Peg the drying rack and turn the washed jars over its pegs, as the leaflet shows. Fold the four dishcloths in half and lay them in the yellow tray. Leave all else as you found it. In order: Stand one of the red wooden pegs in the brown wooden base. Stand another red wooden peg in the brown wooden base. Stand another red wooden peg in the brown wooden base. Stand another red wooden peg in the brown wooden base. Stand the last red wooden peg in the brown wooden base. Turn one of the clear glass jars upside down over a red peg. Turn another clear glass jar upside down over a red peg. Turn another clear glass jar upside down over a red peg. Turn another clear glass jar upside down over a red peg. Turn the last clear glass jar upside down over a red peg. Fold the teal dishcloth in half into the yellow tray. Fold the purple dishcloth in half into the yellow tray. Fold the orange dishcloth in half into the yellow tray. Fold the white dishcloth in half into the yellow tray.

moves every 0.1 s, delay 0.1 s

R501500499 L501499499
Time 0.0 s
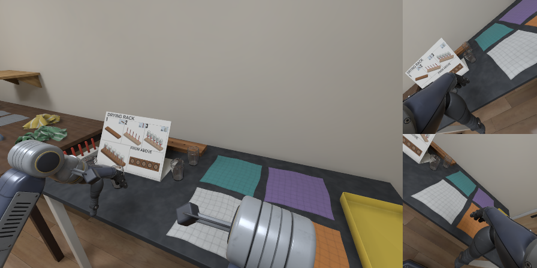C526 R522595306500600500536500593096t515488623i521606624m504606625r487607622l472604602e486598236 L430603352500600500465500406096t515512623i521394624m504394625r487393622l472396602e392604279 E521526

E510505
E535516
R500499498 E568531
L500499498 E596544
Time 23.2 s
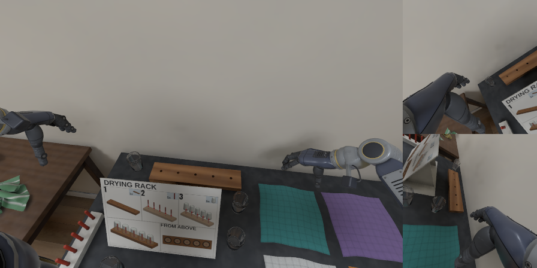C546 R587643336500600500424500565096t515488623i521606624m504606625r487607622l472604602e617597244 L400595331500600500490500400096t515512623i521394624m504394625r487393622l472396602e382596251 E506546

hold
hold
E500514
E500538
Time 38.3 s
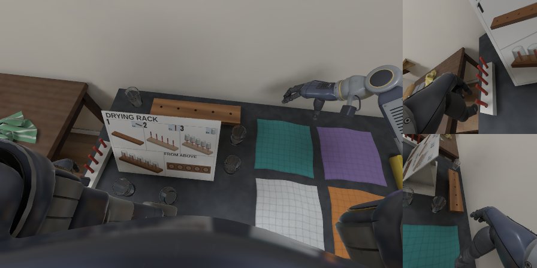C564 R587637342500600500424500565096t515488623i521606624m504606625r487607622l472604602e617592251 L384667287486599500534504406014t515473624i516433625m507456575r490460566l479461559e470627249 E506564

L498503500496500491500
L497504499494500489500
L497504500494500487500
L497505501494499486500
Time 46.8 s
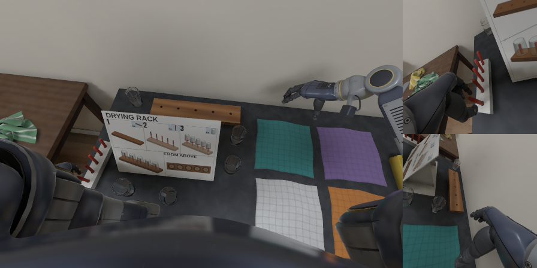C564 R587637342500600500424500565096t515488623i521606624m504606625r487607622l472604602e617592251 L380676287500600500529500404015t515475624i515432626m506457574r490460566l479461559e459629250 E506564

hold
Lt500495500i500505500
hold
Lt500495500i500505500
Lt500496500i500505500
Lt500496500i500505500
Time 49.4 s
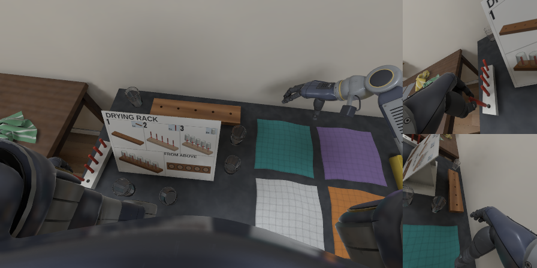C564 R587637342500600500424500565096t515488623i521606624m504606625r487607622l472604602e617592251 L380661287499600500529500404001t515465624i517443626m506455563r490458557l478459551e456630250 E506564

L500455505
L502458514
L502468521500505499500
L502482523500512499500
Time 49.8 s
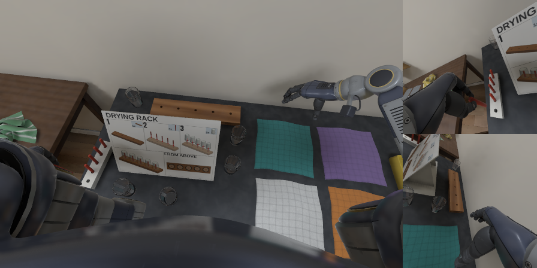C564 R587637342500600500424500565096t515488623i521606624m504606625r487607622l472604602e617592251 L380641291499600500529500404001t515465624i517443626m506455563r490458556l478459551e447630252 E506564

L503493527500516500500
L504498534500517500500e479497503
L505499539501517500500
L504500541501516500500
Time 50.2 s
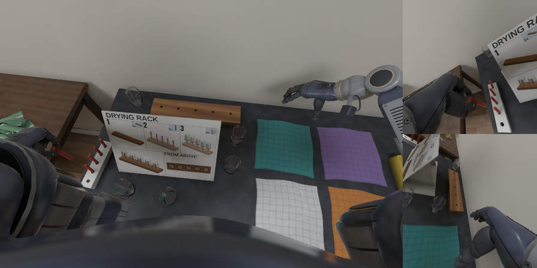C564 R587637342500600500424500565096t515488623i521606624m504606625r487607622l472604602e617592251 L382636304500600500507500400001t515465624i517443626m506455563r490458556l478459551e437629254 E506564

L505501543501517500500
L505501542500517500500
L505500542500517500500
L505500542501517500500
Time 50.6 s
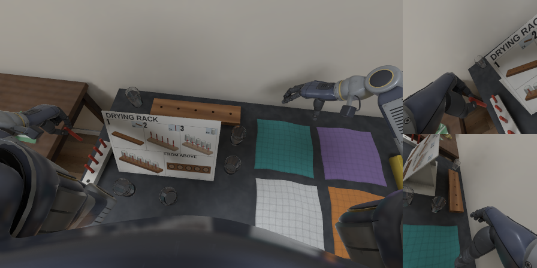C564 R587637342500600500424500565096t515488623i521606624m504606625r487607622l472604602e617592251 L384637323500600499481499402001t515465624i517443626m506455563r490458556l478459551e426627259 E506564

L505500542501516500500t502490497
L506500541501516500500
L508500540501517500500
L510500539501517500500
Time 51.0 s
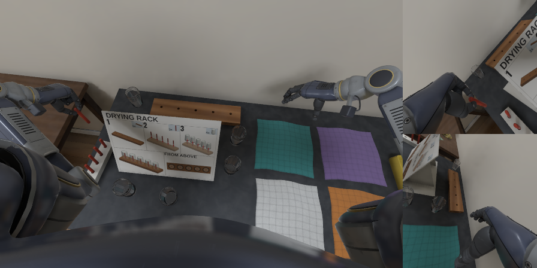C564 R587637341500600500424500565096t515488623i521606624m504606625r487607622l472604602e617592251 L386637342500600499457500410001t515465624i517443626m506455563r490458556l478459551e416621269 E506564

L513500537501516500500
L517500534501516500500
L522499531501516500500
L527499528501515500500
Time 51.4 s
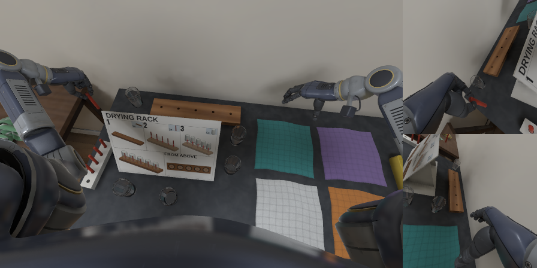C564 R587637341500600500424500565096t515488623i521606624m504606625r487607622l472604602e617592251 L392637359500600499435500424001t516465624i517443626m506455563r490458556l478459551e410612281 E506564

L533500524501512500500e502490518
L539500519
L544500513
L547500507
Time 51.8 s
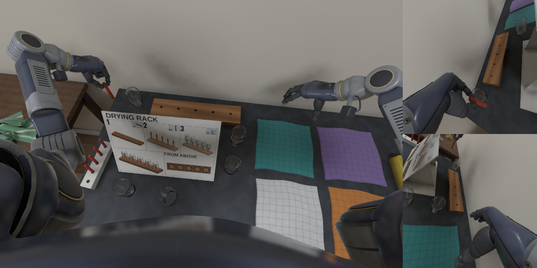C564 R587637341500600500424500565096t515488623i521606624m504606625r487607622l472604602e617592250 L407637370500600500423500436001t516465624i517443626m506455563r490458556l478459551e411608289 E506564

L547499502
L548500499
L547501498
L547500497
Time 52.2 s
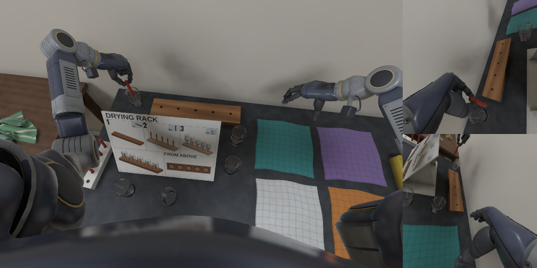C564 R587637341500600500424500565096t515488623i521606624m504606625r487607622l472604602e617592250 L428638373500600500423500436001t516465624i517443626m506455563r490458556l478459551e419613288 E506564

L547500497
L548500498
L547500498
L547500498
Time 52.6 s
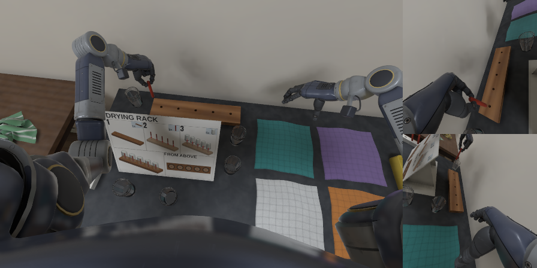C564 R587637341500600500424500565096t515488623i521606624m504606625r487607622l472604602e617592250 L449638372500600500423500436001t516465624i517443626m506455563r490458556l478459551e426617288 E506564

L547500497
L546500497e510499506
L547500497
L547500498
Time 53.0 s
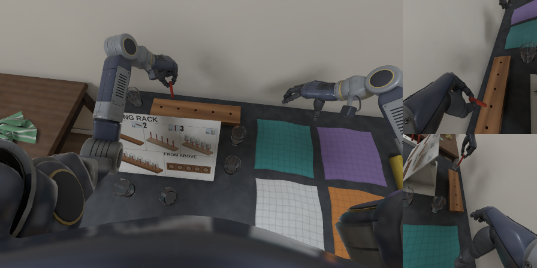C564 R587637341500600500424500565096t515488623i521606624m504606625r487607622l472604602e617592250 L470638372500600500423500436001t516465624i517443626m506455563r490458556l478459551e431618289 E506564

L547499498
L546500498
L546500497
L546500497
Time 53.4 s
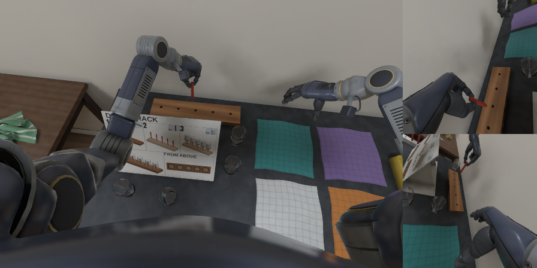C564 R587637341500600500424500565096t515488623i521606624m504606625r487607622l472604602e617592250 L492639371500600500423500436001t516465624i517443626m506455563r490458556l478459551e438617293 E506564

L546499498
L547500498
L546501497
L546503497
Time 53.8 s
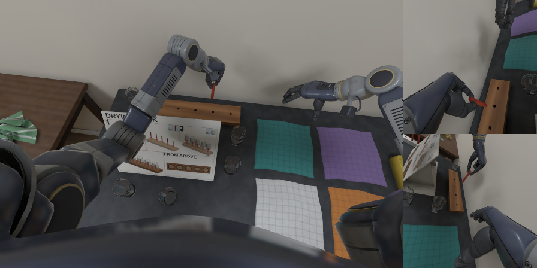C564 R587637341500600500424500565096t515488623i521606624m504606625r487607622l472604602e617592250 L510639371500600500423500436001t516465624i517443626m506455563r490458556l478459551e447613298 E506564

L541508498
L533516498t503490497i501510496
L521520498
L509520499
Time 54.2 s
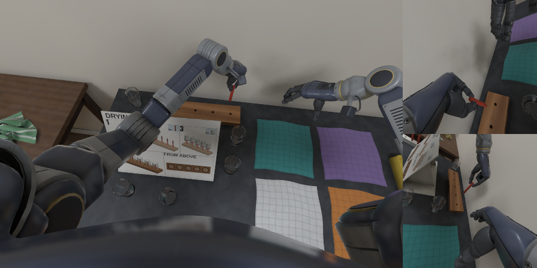C564 R586637341500600500424500565096t515488623i521606624m504606625r487607622l472604602e617592250 L532643370500600500423500436001t516465624i517443626m506455563r490458556l478459551e456609302 E506564

L501515499
hold
hold
L499499499
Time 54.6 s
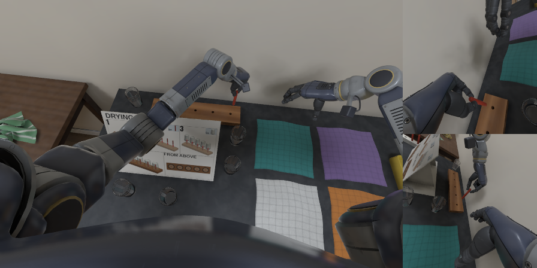C564 R586637341500600500424500565096t515488623i521606624m504606625r487607622l472604602e617592250 L534650370500600500423500436001t517465624i516443626m506455563r490458556l478459551e458610301 E506564

Lt500490497
Le496495506
Le490491511
Le488489514
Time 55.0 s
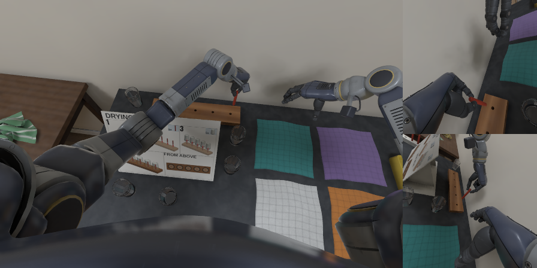C564 R586637341500600500424500565096t515488623i521606624m504606625r487607622l472604602e617592250 L535650370500600500423500436001t517465624i516443626m506455563r490458556l478459551e457609302 E506564

Le488488514
Le489486514
Le490484514
Le491484514
